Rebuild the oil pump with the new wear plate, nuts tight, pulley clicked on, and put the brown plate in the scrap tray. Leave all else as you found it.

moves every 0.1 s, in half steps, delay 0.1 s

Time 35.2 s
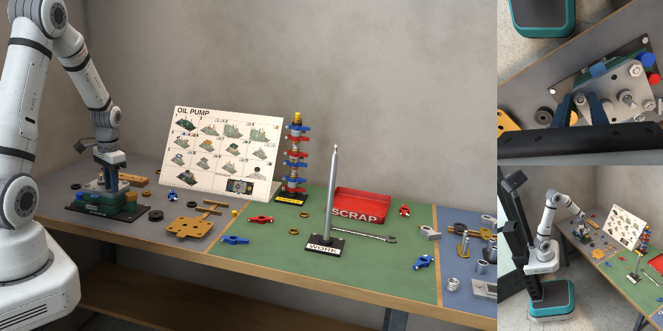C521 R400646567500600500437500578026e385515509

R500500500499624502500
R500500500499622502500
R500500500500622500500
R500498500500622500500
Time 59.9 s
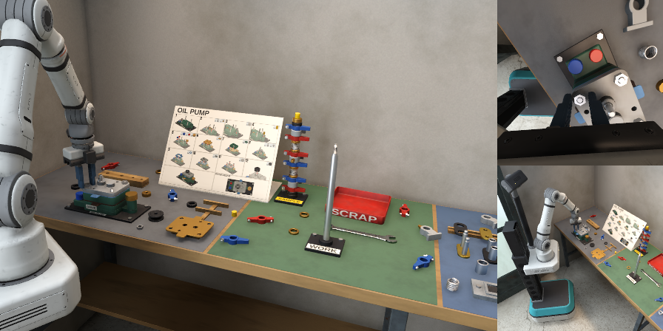C521 R378646575500600500569500573026e376517514

hold
R500500500
hold
hold
R500500500500474500500
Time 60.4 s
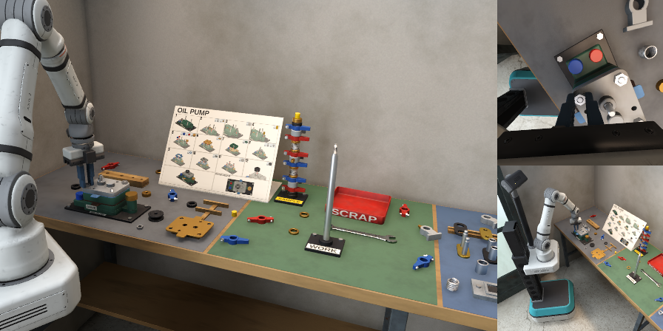C521 R378646575500600500569500573016e376517513

R500500500500426500500
R500500500501392498500
R500500500501380498500
R500500500500378500500
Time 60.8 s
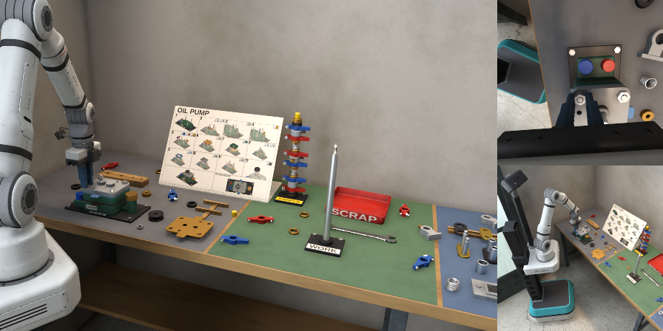C521 R378646575500600500521500598016e376517513

R500500500500378500500
R500500500500378500500
R500500500502376501500
R500500500502376501500
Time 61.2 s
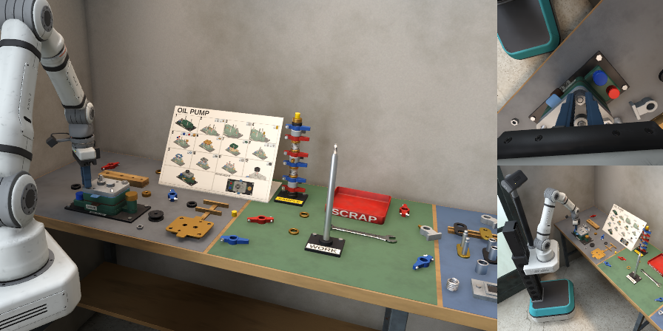C521 R378646575500600500439500579016e376517514

R500500500502378501500
R501500498503378500500
R501500498503378500500
R501500498500378500500
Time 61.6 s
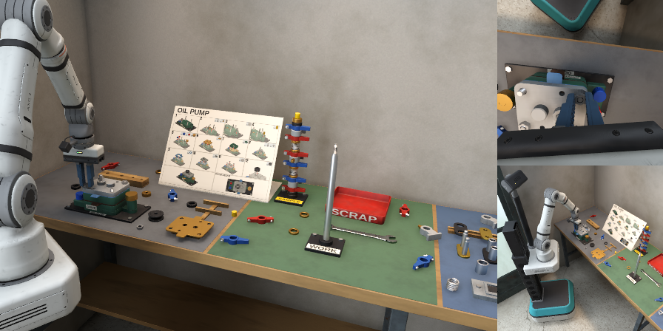C521 R378646575500600500400500504016e376517513

R501500498500378500500
R501500498500376500500
R501500498501376498500
R501500498501378498500
